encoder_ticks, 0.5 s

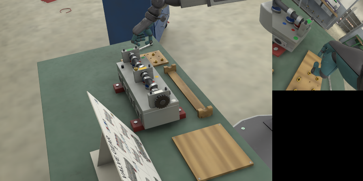R joints 33 81 100 23 -50 -39, 642 -304 97, 0 0 -100, 100 -6 0, 8, tips 17 28 104, 18 67 105, 6 36 86, -9 31 78, -19 32 70. Torso joints 711. Base. Camera 1052 1185 850, -19 -81 -55, -95 30 -12
2424,2972,100,2306,1475,1604,8,17,28,104,18,67,105,6,36,86,-9,31,78,-19,32,70,711,0,0,2048

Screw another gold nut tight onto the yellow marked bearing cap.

2491,2901,148,2439,1421,1299,8,17,28,104,18,67,105,6,36,86,-9,31,78,-18,32,71,711,0,0,2048
